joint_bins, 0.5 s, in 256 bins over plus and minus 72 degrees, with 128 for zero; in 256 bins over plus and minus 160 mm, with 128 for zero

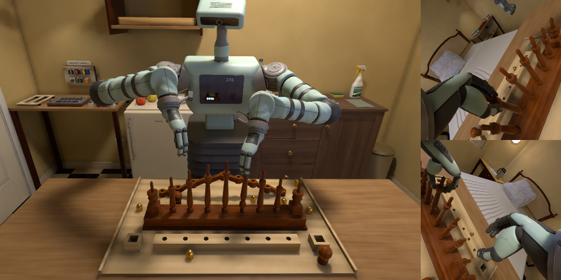R joints 75 59 -48 110 93 -94 73, 535 -140 279, 0 0 -100, 94 34 0, 35, tips 13 16 105, 20 63 106, 5 63 106. L joints 72 42 -53 106 79 -96 80, 536 56 209, 0 0 -100, -94 34 0, 14, tips 13 -24 105, 20 -51 105, 6 -51 106. Torso joints 248. Base. Camera 1186 -63 611, -91 1 -42, 1 100 1

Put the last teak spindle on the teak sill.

128 128 128 128 128 128 128 112 128 128 128 128 128 128 128 128 128 126 125 125 127 123 128 128 0 128 128 128 128 128 128 128 128 128 128 128 128 128
